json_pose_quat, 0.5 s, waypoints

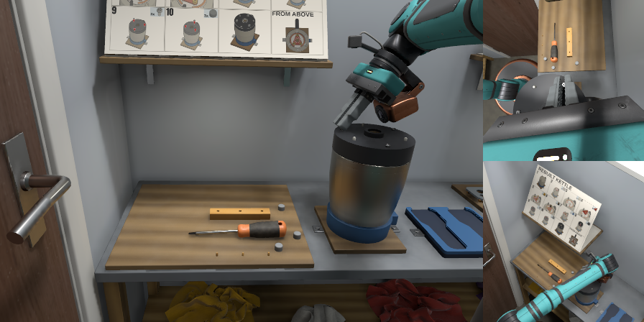R 486 148 242, -26 51 -82, 89 46 1, 8. Base. Camera -225 185 451, 89 22 -41, 25 -97 3
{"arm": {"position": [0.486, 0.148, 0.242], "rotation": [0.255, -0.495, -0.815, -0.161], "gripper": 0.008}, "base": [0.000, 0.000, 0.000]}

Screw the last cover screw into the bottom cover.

{"arm": {"position": [0.486, 0.148, 0.243], "rotation": [0.135, -0.849, -0.434, -0.269], "gripper": 0.000}}
